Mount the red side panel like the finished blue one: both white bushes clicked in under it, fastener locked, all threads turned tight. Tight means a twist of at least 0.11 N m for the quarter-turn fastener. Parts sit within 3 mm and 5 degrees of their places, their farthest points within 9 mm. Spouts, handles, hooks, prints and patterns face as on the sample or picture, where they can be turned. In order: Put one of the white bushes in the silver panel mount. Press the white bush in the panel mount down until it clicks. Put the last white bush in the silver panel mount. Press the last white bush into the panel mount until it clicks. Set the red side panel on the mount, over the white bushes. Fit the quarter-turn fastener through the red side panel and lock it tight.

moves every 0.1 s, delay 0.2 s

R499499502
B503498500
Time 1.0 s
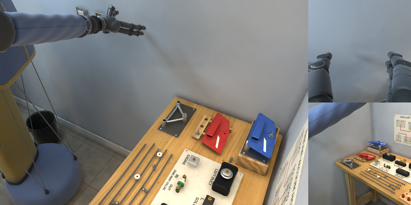C542 R469650570558529576573523435152t500408677i515590678m485590678e395578408

B509493500
R500499500 B518487500
B526482500
B533477499
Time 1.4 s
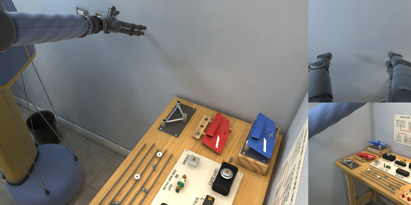C542 R470650569558529576573523435152t500408677i515590678m485590678e397578406

B539472499
B543469500
B545468500
B545468499
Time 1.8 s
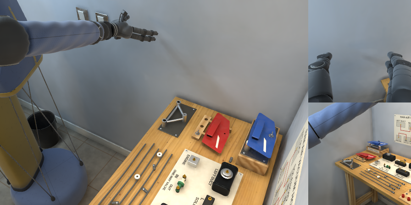C542 R486650555558529576573523435152t500408677i515590678m485590678e409579395

B543470499
B538473500
B532477500
B525482500
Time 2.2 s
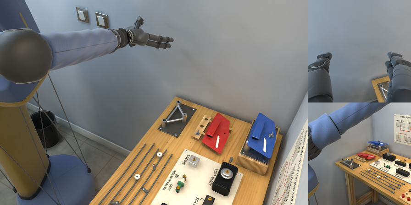C542 R503650539558529576573523435152t500408677i515590678m485590678e427578379

B516488500
B507495500
hold
hold
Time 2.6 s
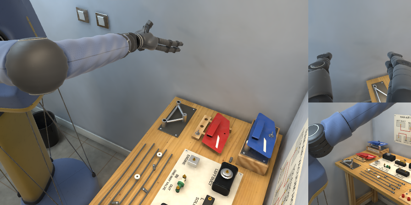C542 R511650532558529576573523435152t500408677i515590678m485590678e437578370

hold
hold
hold
hold
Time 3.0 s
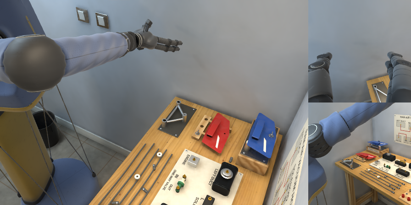C542 R511650533558529576573523435152t500408677i515590678m485590678e437578370

hold
hold
R501501498500502501500t500507500i500493500m500493500
R505504492501505503500t500512500i500488500m500488500
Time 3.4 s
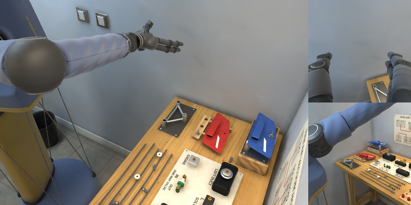C542 R511650532558529576573523435152t500408677i515590678m485590678e437578370

R510509482503509506500t500511500i500489500m500489500
R514514474505512509500t500509499i500490499m500490499
R517519467506516511500t500507499i500490499m500490499e493507489
R518523463505518512500t500506500i500489500m500489500e493504491
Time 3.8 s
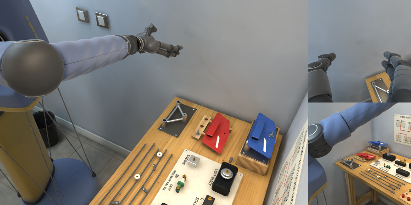C542 R515653526563531571564530429135t500420677i515578679m485578679e436579368

R517524460505519512500t500506500i500488500m500488500e493504491
R514525459506519513500t500507500i500488500m500488500e493504492
R511526459506520513500t500508500i500488500m500488500e493513486
R509528458505520513500t500508500i500488500m500488500e494521485
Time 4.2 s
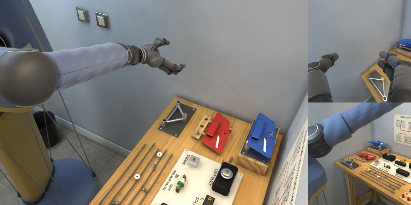C542 R523663508574537556537546420112t500429677i515563678m485563678e433582364

R507528457505520513500t500509500i500488500m500488500e495514489
R505528458506519513500t500509500i500488500m500488500e495503494
R501528459506519513500t500509500i500488500m500488500
R498529459505520513500t500509500i500488500m500488500
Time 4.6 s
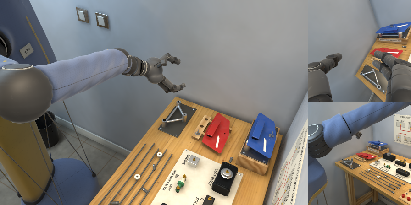C542 R527676489579548538503558419087t500439677i515549678m485549678e431587359

R496528459505520513500t500510500i500488500m500488500e499497501
R494528460505519514500t500512500i500489500m500489500e499496501
R490527462505519514500t500512500i500495500m500495500e498508495
R488527463505520513500t500512500i500496500m500496500e498517491
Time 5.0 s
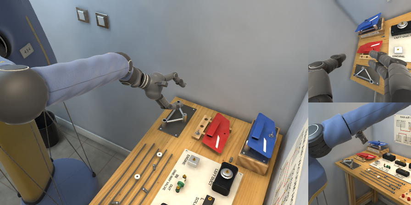C542 R527690470577560521470563429061t500451677i515534678m485534678e429587357

R486527463505520513500t500512500
R484525466505519514500t500503499i500496499m500496499
R481525469506519514500t500513496i500488497m500488497
R479524470506520514500t500503500i500499500m500499500e498502498
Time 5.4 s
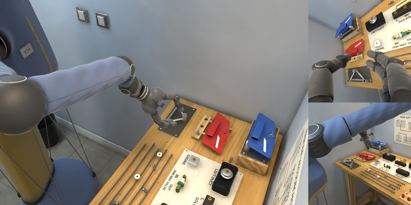C542 R521702452568573506440560448041t500466677i515529678m485529678e427591354

R478523471505519514500t500513497i500493498m500493498e499501499
R477522473505519514500t500498502i500506502m500506502e498503497
R475522476505519513500e497506495
R473522478506519513500e496508495
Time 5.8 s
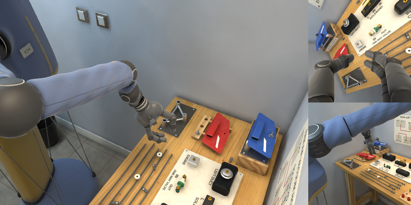C542 R512713438552585497417550474025t500475674i515523676m485523676e426592353

R472522480506519514500i500502500m500502500
R472523483506519514500
R472525485506519513500
R472527487506519513500e495529489
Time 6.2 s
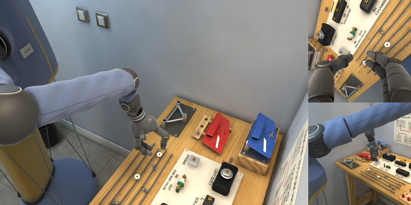C542 R500724428533594493406534504035t500470677i515528678m485528678e424595351

R472529489506519514500e495534488
R473531491506518513500
R477528494505515511500
R482522498504512509500
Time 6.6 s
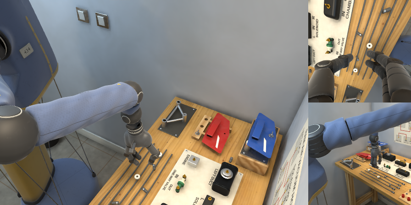C542 R488737422512599496407513533035t500470677i515528678m485528678e422605346

R488514500502508506500
R493506500501504503500
R496502501
R498501501500501500500
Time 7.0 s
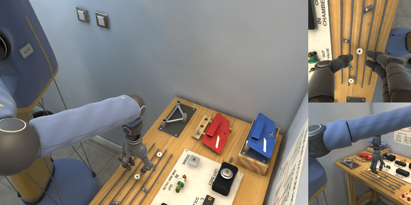C542 R481746421501600500412501548035t500470677i515528678m485528678e422612345

hold
R499499501
hold
hold
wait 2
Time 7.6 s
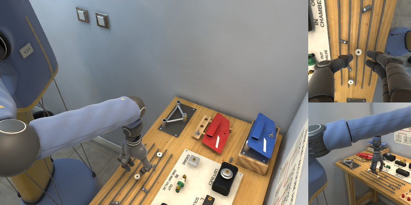C542 R480747421500600500413500549035t500470677i515528678m485528678e421613344

R498497502
hold
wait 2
R500501501
R501504501
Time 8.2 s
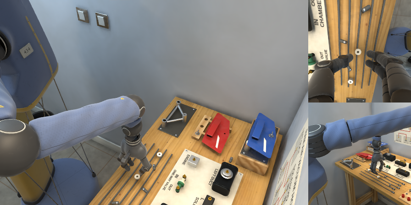C542 R480746421500600500413500549035t500470677i515528678m485528678e421613344

R501508500
R502510500
R502512500e503506501
R501514500500500500500e503507501
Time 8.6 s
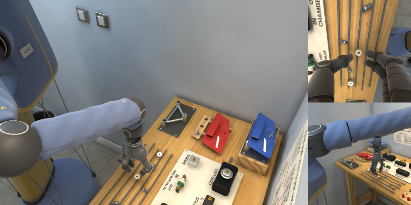C542 R481749421500600500413500549035t500470677i515528678m485528678e422615345

R500515501e502509500
R500515501e502509500
R500510501
R499506501
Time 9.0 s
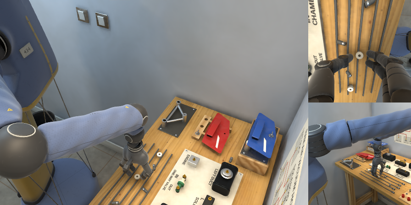C542 R482756420500600500413500549035t500470677i515528678m485528678e424617346

R498503501
R499501501
R499500501
hold
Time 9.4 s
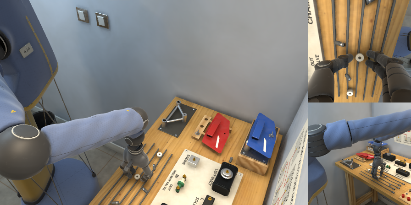C542 R482759420500600500413500549035t500470677i515528678m485528678e425619346

hold
hold
R500499500t500508500i500492500m500492500
R501499499t500512500i500488500m500488500
Rt500512500i500488500m500488500
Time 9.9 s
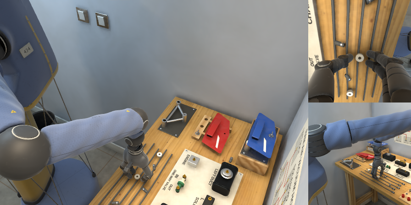C542 R482760420500600500413500549035t500470677i515528678m485528678e425620346

Rt500502500i500499500m500499500
Rt500504498i500498499m500497499
Rt500507497i500496498m500495498
Rt500508497i500494498m500493498
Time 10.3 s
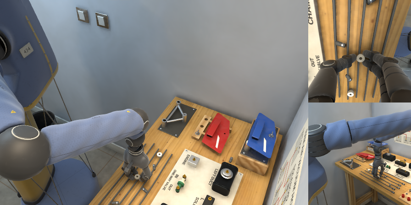C542 R482760420500600500413500549017t500480677i515519678m485520678e425620346

Ri500494498m500492497
Rt500507497
R499498501
R499493501t500508497
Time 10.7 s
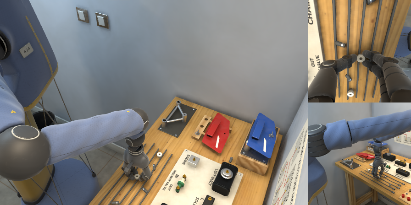C542 R482760420500600500413500549013t500482676i515517677m485518678e425620346

R499486502500500499500
R499474504499500495500
R500464508498500491500i500494498m500492497
R504462521497500487500e495484498
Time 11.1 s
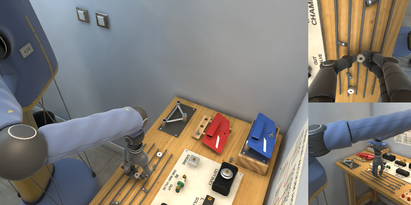C542 R482756420501600500413501549013t500482676i515517677m485518678e424618346

R508467534497500484500e508487508
R513477544498500483500e519493516
R514487548499500483500e524502518
R515492550501500484500e526506520
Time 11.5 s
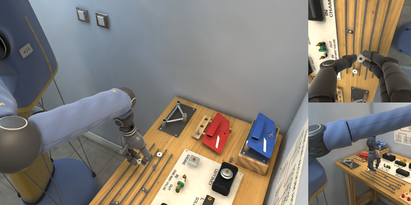C542 R485741430522597496415521549013t500482676i515517677m485518678e423612346

R514495549503499485500e526507522
R514496548503499488500
R514495549504499491500
R515496549505499495500
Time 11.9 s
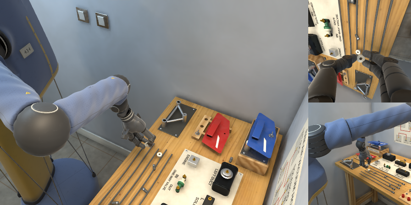C542 R493739451544590498422539549013t500482676i515517677m485518678e436612356

R516497549505499499500e524506526
R517497549504499503500e525500530
R517497549503499506500e526499534
R516499547502499510500e525498536
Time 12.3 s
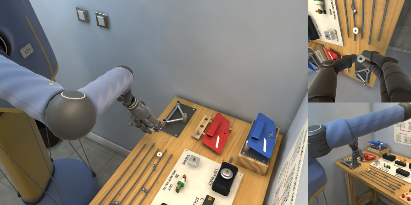C542 R501737472548588504423540551013t500482676i515517677m485518678e448614370

R516499544501499513500e524497538
R514499537499499515500
R512499533498499517500
R510501526497500517500
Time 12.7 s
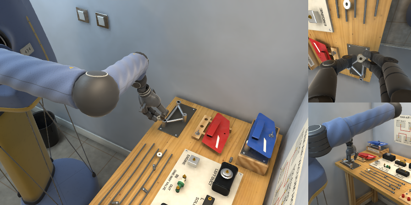C542 R508737492533594506418525550013t500482676i515517677m485518678e461612387

R508501521497500516500
R505501514497500514500
R503500508497500510500
R501499504498500506500
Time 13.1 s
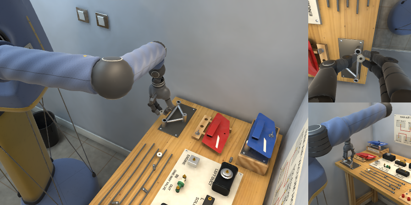C542 R511738502508600503413506550013t500482676i515517677m485518678e469612405

hold
R499499501500500501500
R500499501
hold
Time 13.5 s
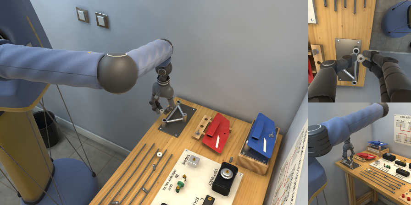C542 R512739503500600501413500550013t500482676i515517677m485518678e472613411

hold
hold
R501503500
R503508498500500501500
R504512497e501507500
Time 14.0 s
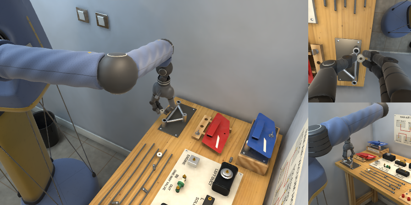C542 R512739503500600501413500549013t500482676i515517677m485518678e472613411

R505514497501500501500
R505513497
R503510497
R502507499
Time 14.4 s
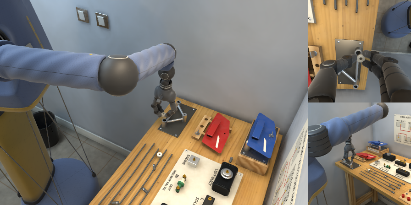C542 R514744502498600501413498549013t500482676i515517677m485518678e472616411

R500505501
R499505501500500500500
R499504501
R499504501
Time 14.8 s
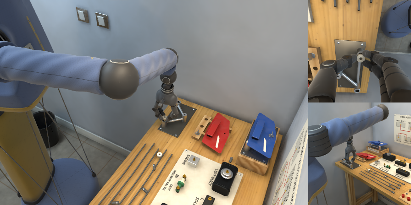C542 R515748501498600502413497549013t500482676i515517677m485518678e472619411

R499504501
R499504501
R499502501
hold
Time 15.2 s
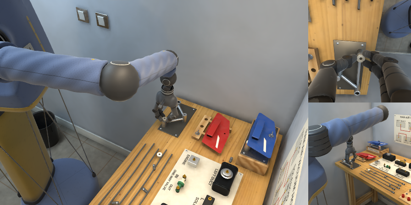C542 R515750501498600502413497549013t500482676i515517677m485518678e473620411

R499499502
hold
R499499501
Rt500506498i500496499m500494498
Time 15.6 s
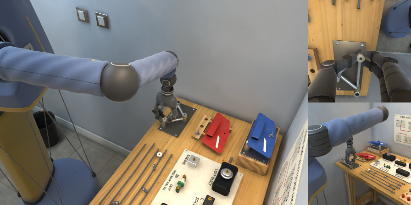C542 R515751501498600502413497549013t500482676i515517677m485518678e473621412

Rt500502499i500499499m500498499
R499498501t500499500i500501500m500501500
Rt500498500i500502500m500502500
R499498501t500497500i500503500m500503500
R499497501i500503500
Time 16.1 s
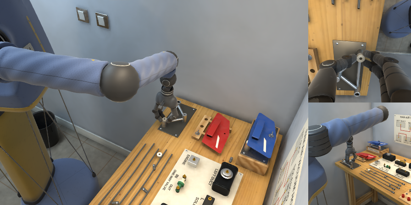C542 R515751501498600502413497549016t500480676i515518677m485519678e473621411

R499496501m500502500
R499494501t500498500i500502500
R499491502499500499500i500502500
R498490502
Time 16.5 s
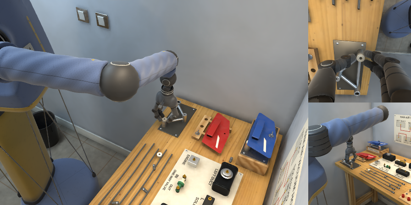C542 R515750501498600502413497549021t500478676i515521677m485522678e473620411

R497491503499500499500
R498494503499500499500t500499500
R499496502m500501500
R499497501
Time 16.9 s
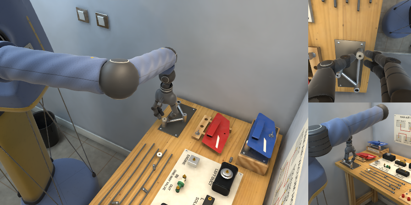C542 R515747501499600501413499549023t500476676i515522677m485522678e472618411

hold
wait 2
R499499502t500504500i500497500m500496500
R498500502
Rt500504500i500497500m500496500
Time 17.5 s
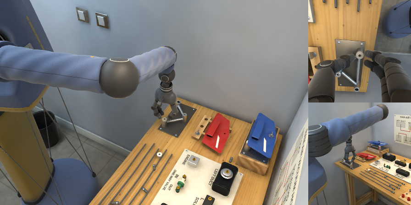C542 R515746501500600500413499549025t500476676i515522677m485523678e473618412

Rt500504500i500497500m500496500
Rt500504500i500497500m500496500
R499499501t500504500i500497500m500496500
R499500502t500504500i500496500m500496500
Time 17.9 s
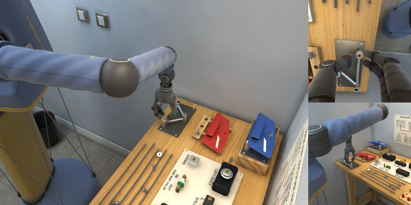C542 R515747502500600500413499549016t500480676i515519677m485519678e473618412

R499502502t500504500m500496500
R499504501t500504500i500496500m500495500
R499506501t500504500i500496500m500495500
R499507501t500504500m500495500
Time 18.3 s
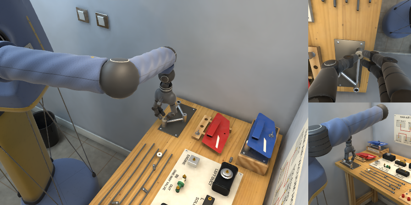C542 R515747502500600500413499549006t500486676i515515677m485514678e473618412

R498510501t500503501i500496501m500496500
R497511502t500503501i500501500m500499500e501506502
R497513502t500504499i500495498m500494498
Rt500516492i500485493m500484493
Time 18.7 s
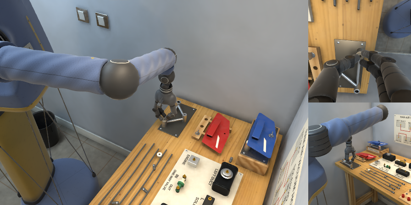C542 R515749501500600500413500549000t500489676i515513679m485510679e473619412

Rt500527484i500475488m500475487
Rt500530482i500473486m500473485
hold
Rt500529482
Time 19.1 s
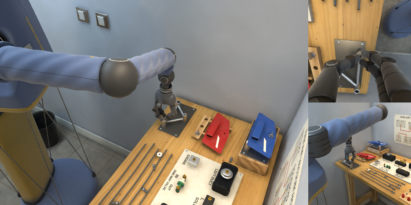C542 R515749501501600500413501549000t500490675i515513678m485510679e473619413

R497507502t500518489i500483491m500483490
R497501500t500497498i500501497m500503497
R496490492t500482502i500514500m500517500
R494480480t500479503i500516501m500520501
R492479465m500518501
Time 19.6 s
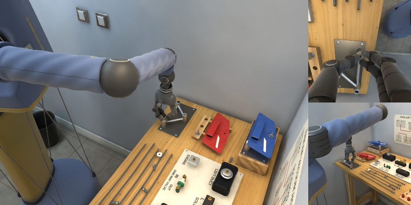C542 R515749501500600500413500549000t500490674i515513677m485510677e473619413

R491488455t500493501m500507500e483491463
R492495451t500499500i500502500m500501500e481495461
R493498451m500498500e480498462
R494500451e478499461
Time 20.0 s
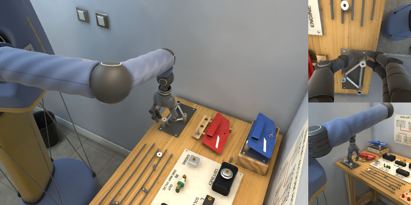C542 R512743488500600501413500549037t500470677i515528678m485530678e467614399

R493501452e478501464
R492505456e479504467
R493509461e482506473
R495513472
